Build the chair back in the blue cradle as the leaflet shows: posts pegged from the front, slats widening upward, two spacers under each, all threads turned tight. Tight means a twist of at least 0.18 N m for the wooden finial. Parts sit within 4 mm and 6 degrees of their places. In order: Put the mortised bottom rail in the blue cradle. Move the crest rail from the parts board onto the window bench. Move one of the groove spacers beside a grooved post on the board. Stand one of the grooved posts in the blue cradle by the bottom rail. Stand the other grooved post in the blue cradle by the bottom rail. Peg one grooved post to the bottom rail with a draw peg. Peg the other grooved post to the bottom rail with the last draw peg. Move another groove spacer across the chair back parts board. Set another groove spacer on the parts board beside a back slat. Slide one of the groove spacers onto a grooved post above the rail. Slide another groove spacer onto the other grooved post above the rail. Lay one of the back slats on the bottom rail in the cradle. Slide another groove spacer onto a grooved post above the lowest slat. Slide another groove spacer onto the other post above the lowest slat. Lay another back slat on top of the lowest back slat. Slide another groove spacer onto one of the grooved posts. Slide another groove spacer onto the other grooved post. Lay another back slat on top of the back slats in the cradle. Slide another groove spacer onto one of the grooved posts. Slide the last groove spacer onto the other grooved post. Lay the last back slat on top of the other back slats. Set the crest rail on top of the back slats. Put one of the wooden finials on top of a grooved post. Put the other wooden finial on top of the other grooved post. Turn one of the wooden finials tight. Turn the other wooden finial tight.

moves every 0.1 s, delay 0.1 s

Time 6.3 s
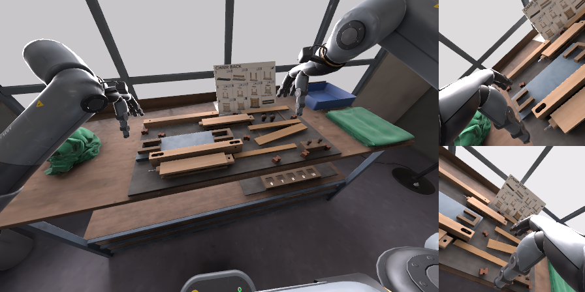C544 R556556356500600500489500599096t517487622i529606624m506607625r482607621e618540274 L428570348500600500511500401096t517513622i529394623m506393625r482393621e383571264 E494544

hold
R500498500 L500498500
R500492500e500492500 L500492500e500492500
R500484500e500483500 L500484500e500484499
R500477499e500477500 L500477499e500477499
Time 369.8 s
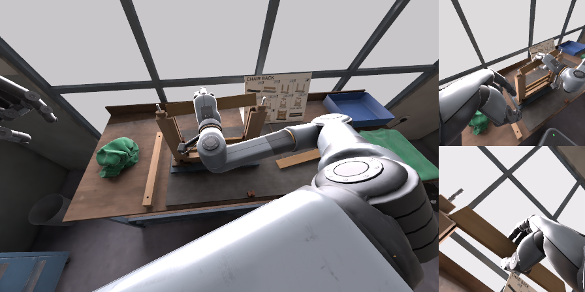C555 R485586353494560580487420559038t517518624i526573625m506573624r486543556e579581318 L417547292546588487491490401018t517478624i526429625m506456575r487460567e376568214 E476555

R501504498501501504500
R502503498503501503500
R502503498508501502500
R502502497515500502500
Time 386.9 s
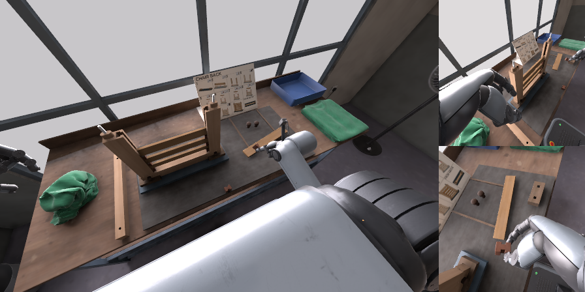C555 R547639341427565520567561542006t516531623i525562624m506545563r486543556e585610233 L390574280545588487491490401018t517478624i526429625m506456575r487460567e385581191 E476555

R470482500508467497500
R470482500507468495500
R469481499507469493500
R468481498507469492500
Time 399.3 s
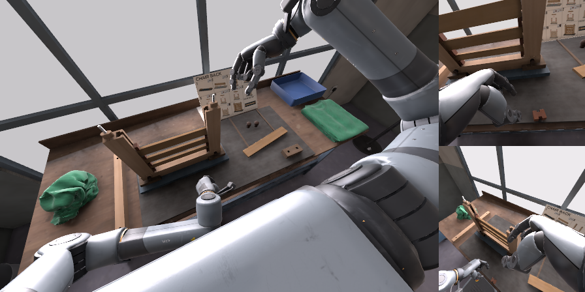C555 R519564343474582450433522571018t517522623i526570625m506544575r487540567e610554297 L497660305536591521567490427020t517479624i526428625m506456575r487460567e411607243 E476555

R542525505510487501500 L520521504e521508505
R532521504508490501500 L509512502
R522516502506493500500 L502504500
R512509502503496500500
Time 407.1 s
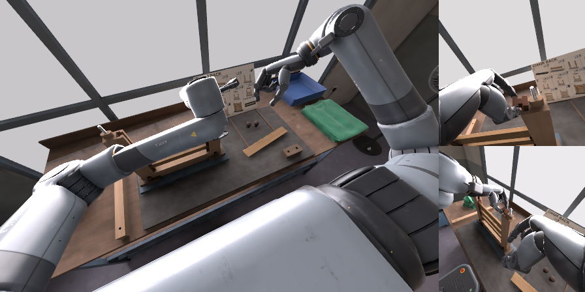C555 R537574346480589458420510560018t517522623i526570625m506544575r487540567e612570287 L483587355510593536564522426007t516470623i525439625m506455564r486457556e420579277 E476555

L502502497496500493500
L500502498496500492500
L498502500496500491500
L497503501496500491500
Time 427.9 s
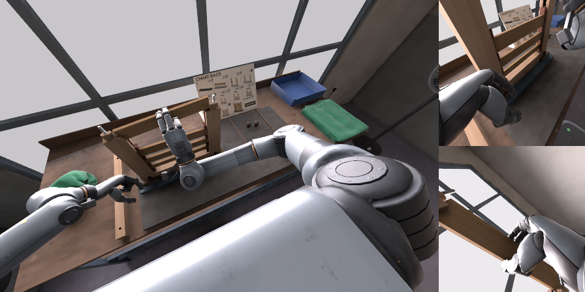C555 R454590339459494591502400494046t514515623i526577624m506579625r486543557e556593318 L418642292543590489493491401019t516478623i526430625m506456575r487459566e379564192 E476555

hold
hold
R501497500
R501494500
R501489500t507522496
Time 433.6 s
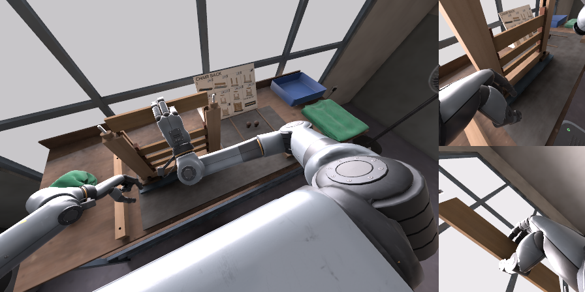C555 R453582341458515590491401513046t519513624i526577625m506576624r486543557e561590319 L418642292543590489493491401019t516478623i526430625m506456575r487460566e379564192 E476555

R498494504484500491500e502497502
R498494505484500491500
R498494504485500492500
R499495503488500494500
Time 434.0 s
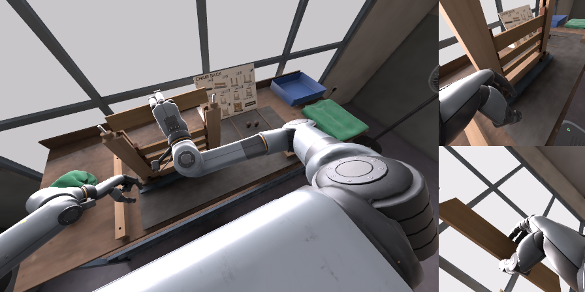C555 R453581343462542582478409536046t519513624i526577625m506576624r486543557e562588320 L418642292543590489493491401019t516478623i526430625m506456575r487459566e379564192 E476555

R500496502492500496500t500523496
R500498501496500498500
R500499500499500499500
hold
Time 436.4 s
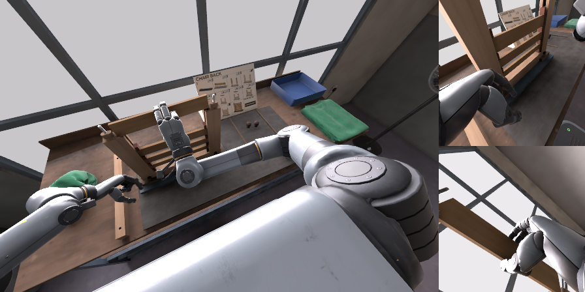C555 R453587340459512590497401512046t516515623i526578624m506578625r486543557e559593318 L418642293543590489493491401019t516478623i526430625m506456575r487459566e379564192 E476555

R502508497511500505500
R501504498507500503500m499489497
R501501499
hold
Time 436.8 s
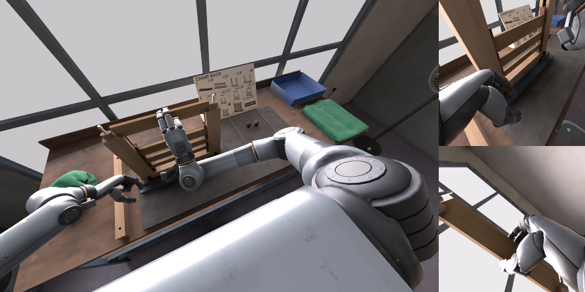C555 R454590339459494591504400496046t518514623i526577624m506577624r486543557e556594317 L418642292543590489493491401019t516478623i526430625m506456575r487459566e379564192 E476555

hold
R500506500498500499500
R500514501497500499500
R500522500497500498500
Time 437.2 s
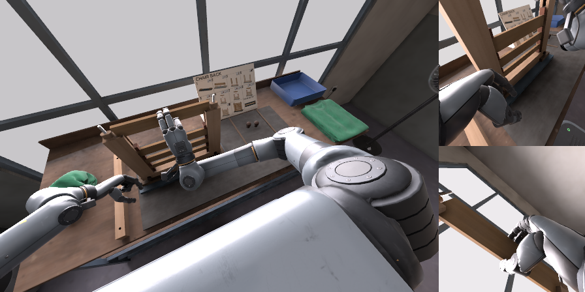C555 R454591339459495591504400496046t518514623i526577624m506577624r486543557e556595317 L418642292543590489493491401019t516478623i526430625m506456575r487460566e379564192 E476555

R500525500497500498500e497505496
R500523500497500498500
R500518501498500498500
R500512500
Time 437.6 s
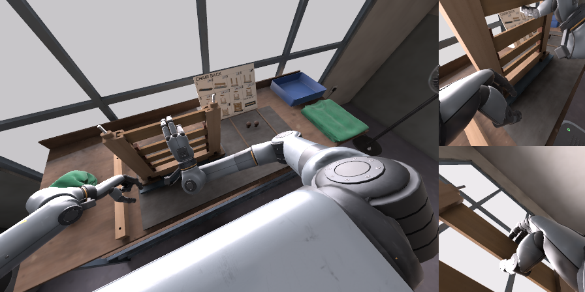C555 R454601339458500591502400501046t518514623i526577624m506577624r486543557e555597315 L418642292543590489493491401019t516478623i526430625m506456575r487459566e379564192 E476555

R500507500499500500500
R500503500
hold
hold
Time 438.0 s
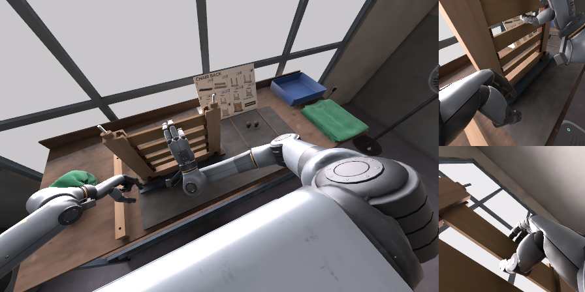C555 R454605339458501591501400502046t518514623i526577624m506577624r486543557e555598314 L418642292543590489493491401019t516478623i526430625m506456575r487460566e379564192 E476555

Li500498500
Lt500508502i501489502m500499512r500501505
Lt500520501i502480501m500488532r500498527
Rt501522496i500489499m500490498 Lt500529499i503471499m500458546r498471550
Lt501527497i503475496m500445537r496443549
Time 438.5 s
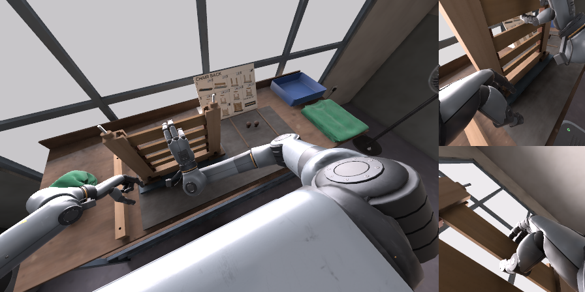C555 R454605339458501591501400502046t518514623i526577624m506577624r486543557e555598314 L418642292543590489493491401040t516490625i527415627m506452597r487461583e379564192 E476555

Lm500454518r495442528
Lm500475502r496459505
Lm500487499
Lt500501500r499491498
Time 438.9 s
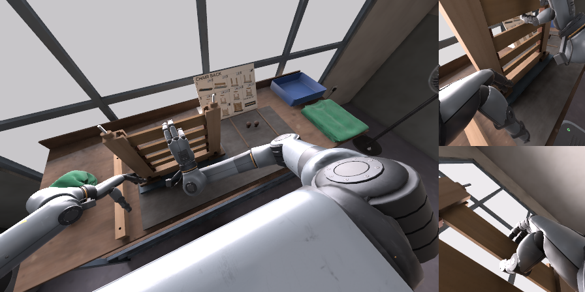C555 R454605339458501591501400502046t518514623i526577625m506577624r486543557e555598314 L418642292543590489493491401096t517512622i529398625m506399625r483399622e379564192 E476555

Rt500511499i500495499m500495499 L499501496500503501500t500495501i500503500m500507500r500505499
Rt501500500i500499500m500499500 L498504488502507502500t500490502i499509500m500512500r501511500
Rt500499500i500501500m500501500 L496508481504512503500t500486502i499510500m500512500r501512500
Rt500499500i500502500m500502500 L494512475506517505500t500488501m500511500r501512500
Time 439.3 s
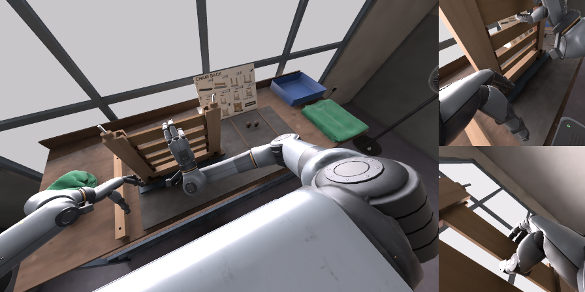C555 R454605339458501591501400502049t518512624i526577625m506577625r486543557e555598313 L417644289540591488486493401086t517507623i528406626m506404625r483403621e379563191 E476555

R500500500t500499500i500503500m500503500 L489515476507521507500i499506499m500512500r501512500
Rt500499500i500503500m500503500 L483518481507524507500i499508499m500505500r500505500
R501500497t500498500i500505500m500505500r500499504 L477518492508526508500t499497498i500502499m500505500r500505500
R503499492t499499500r500499505 L471518504509527508500t499493499i500504500r500502500
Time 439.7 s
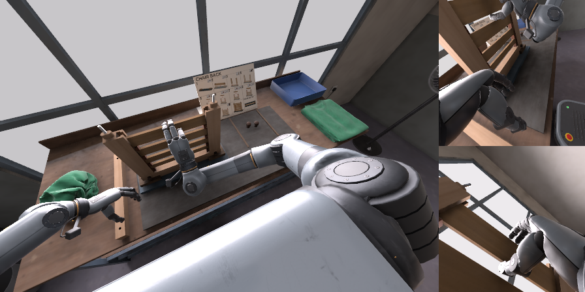C555 R454605339458502591501400502054t518509624i527580625m506580625r486543557e555598314 L411651280527595487456500410065t517497624i527415625m506414625r484415621e379560189 E476555

R506499487r500499505 L467518514508526508500t500497500m500503500
R509499482t499501500r500499505 L465517522508525508500m500501500
R510499481r500499504 L465515530507523508500t500499500
R508499483r500499504 L465514534506520507500t500491500i500503500m500502500
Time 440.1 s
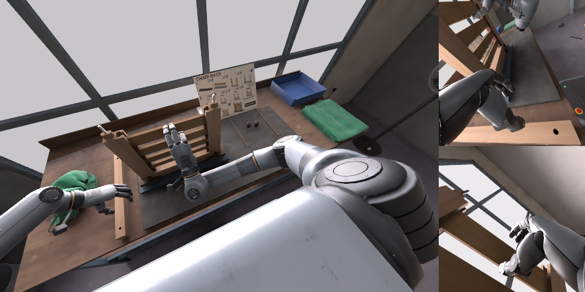C555 R457604333458502591501400502058t517509624i527584625m506584625r487541563e557599313 L396658287511599492426503433059t517493624i527417625m506417625r484417621e380572196 E476555

R505499489 L466512536506517506500t500499500i500500499m500500499e503520544
R502500496 L469511536505515505500t500498500i500501500m500501500
L473508532504512505500t500502500i500498500m500499500
L480506524503509504500
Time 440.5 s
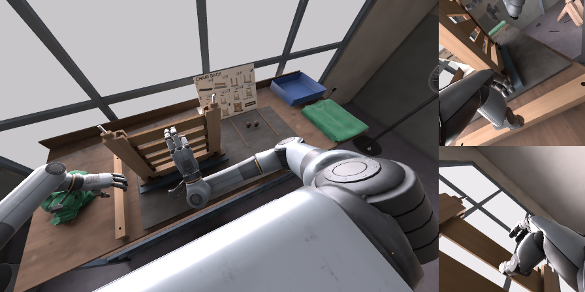C555 R459604329459502591501400502057t517510624i527584625m506584625r487541566e559600311 L382663303503600498411501454055t517489624i527418625m506418624r484417621e381582215 E476555

L487503514502505503500
L495501506
hold
hold
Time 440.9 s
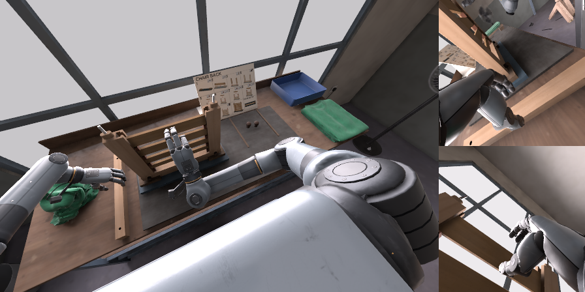C555 R459604329459502591501400502057t517510624i527584625m506584625r487541566e559600311 L378665308500600500408500460056t517489624i527417625m506417624r484417621e383584225 E476555

hold
hold
L500504500
L500509499
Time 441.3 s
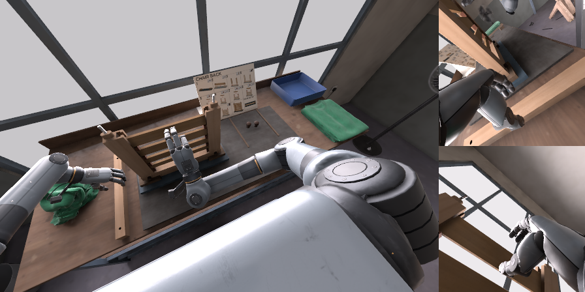C555 R459604329459502591501400502057t517510624i527584625m506584625r487541566e559600311 L377665308499600500409499460056t517489624i527417625m506417624r484417621e383584225 E476555

L500513499
L500516500
L500517500
L500517500
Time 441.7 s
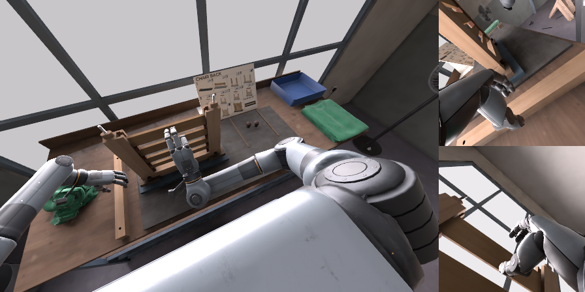C555 R459604329459502591501400502057t517510624i527584625m506584625r487541566e559600311 L377671308499600500409500459056t517489624i527417625m506417624r484417621e385587227 E476555

L501515500
L501512500
L500509499
L500507500
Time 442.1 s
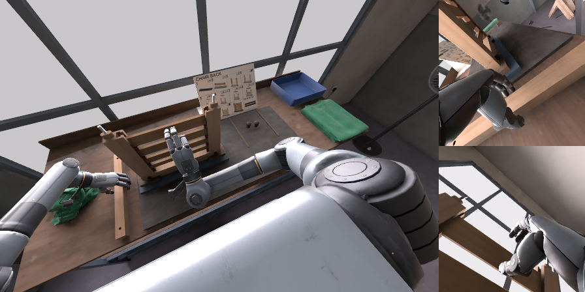C555 R459604329459502591501400502057t517510624i527584625m506584625r487541566e559600311 L377677308499600500409500459056t517489624i527417625m506417624r484417621e387589230 E476555

L500504500
hold
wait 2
Lt500496500i500505500m500505500r500505500
hold
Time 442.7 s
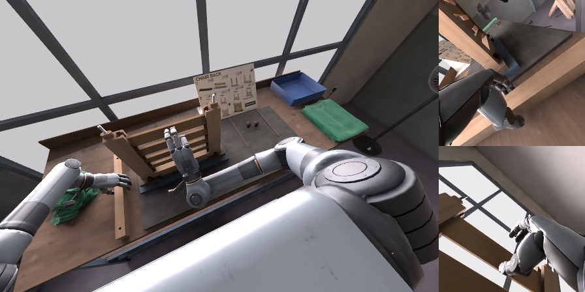C555 R459604329459502591501400502057t517510624i527584625m506584625r487541566e559600311 L377678308499600500409499460056t517489624i527417625m506417624r484417621e388590231 E476555

Lt500495500i500505500m500505500r500505500
Lt500496500i500505500m500505500r500505500
Lt500496500i500505500m500505500r500505500
Lt500496500i500505500m500505500r500505500
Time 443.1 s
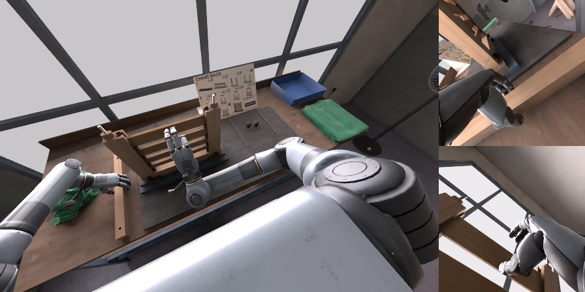C555 R459604329459502591501400502057t517510624i527584625m506584625r487541566e559600311 L377678308499600500409499460045t517485624i526423625m506423624r485422621e388590231 E476555

Lt500496500i500505500m500505500r500505500
Lt500495500i500505500m500505500r500505500
Lt500495500i500505500m500505500r500505500
Lt500494499i500503499m500501499r501506500
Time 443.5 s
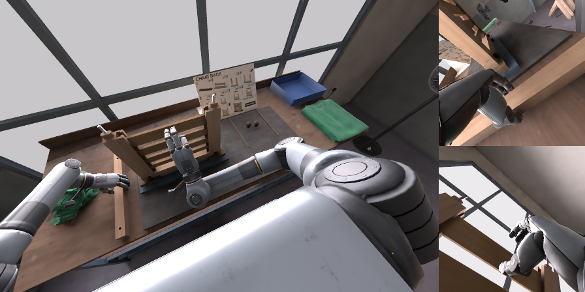C555 R459604329459502591501400502057t517510624i527584625m506584625r487541566e559600311 L377678308499600500409499460035t517481624i526429625m506429625r485429621e388590231 E476555

Lt501481495i499509497m500504498r500503499
Lt503469490i499515495m500508497r500505499
Lt503466489i499518495m500509497r500506498
Lt503466489i498519495m500511497r500506498
hold
L500500500500500500500t504467489
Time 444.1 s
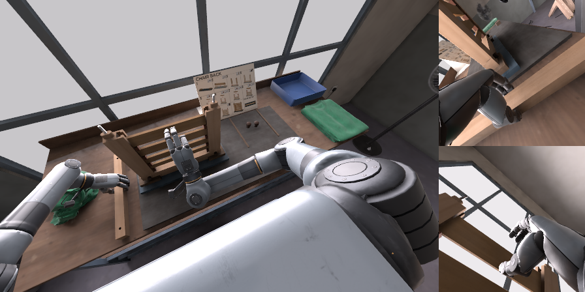C555 R459604329459502591501400502057t517510624i527584625m506584625r487541566e559600311 L377679308499600500408500460032t517479624i526430624m506430624r485430621e388590231 E476555

L500500500m500510497r500505499
hold
R504501500498501498500 L500497500
R511504500493503495500 L500493500
R521508501487506492500e520498496 L500487500
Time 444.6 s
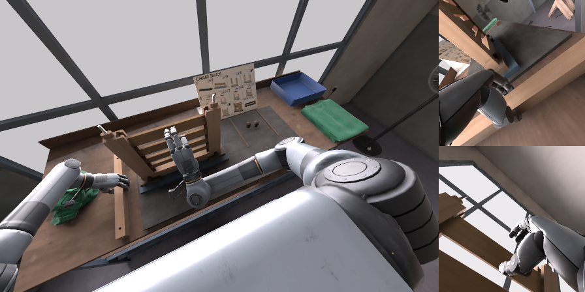C555 R459604329459503591500400503057t517510624i527584625m506584625r487541566e560600311 L378678307499600500408500460032t517479624i526430625m506430624r485430621e388590231 E476555

R532512501481509489500e528498493 L501480500
R538518501478511486500e532499489 L502475500
R540523502476512485500e531499486 L501475500
R540527503476513485500e528498485 L500479500
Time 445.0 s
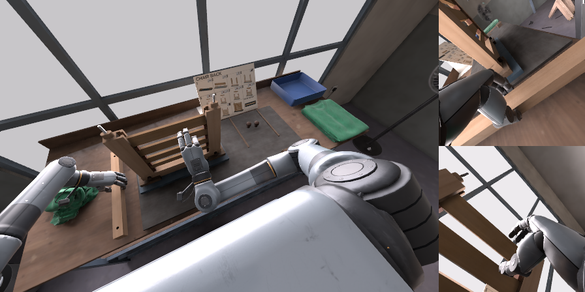C555 R472610330472532590486406530057t517510624i527584625m506584625r487541566e571599308 L378671308499600500408499460032t517479624i526430625m506430624r485430621e386587227 E476555

R540531504476513485500e525498485 L500484500
R539533505476512484500e522498487 L501485498
R538533504476512485500e519497489 L505482493499499500500e492489488
R538532504476512485500e516496490 L508473486497498501500e489482480
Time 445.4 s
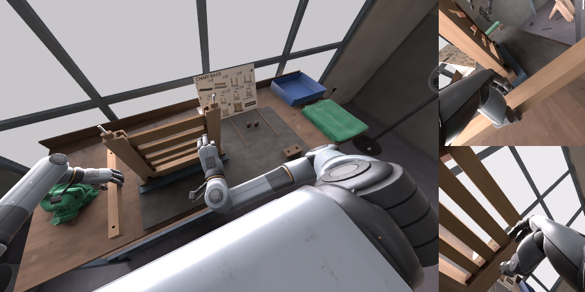C555 R489625331499567575474428564057t517510624i527584625m506584625r487541566e582598302 L378664307499600500408500460032t517479624i526430625m506430624r485430621e383584224 E476555

R537531504477512485500e513496492 L512463480495497501500e487476472
R532527504480510487500e510497495 L515456476494496502500e487471470
R525520503485508491500e507498497 L516453476494496502500e489467471
R516512502490505494500 L516451477494496502500
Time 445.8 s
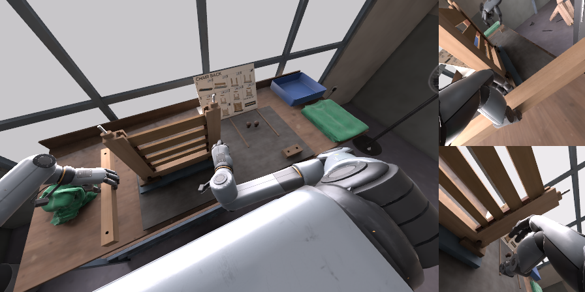C555 R505639332525585547474459588057t517510624i527584625m506584625r487541566e588596299 L382650300497600494410495456032t517479624i526430625m506430624r485430621e378575213 E476555

R507505501 L517450479493495502500
L517449480493494503500
L516448482494493504500
L516448483494493505500
